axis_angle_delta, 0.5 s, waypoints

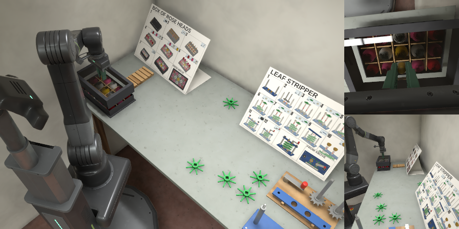R 459 92 132, 0 0 -100, 50 86 0, 15. Base. Camera -513 -497 1151, 62 16 -77, 25 -97 0

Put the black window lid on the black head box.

position: -0.2 0.1 -2.7; rotation: 1.00 -0.09 0.05 0.1; gripper: 0.0
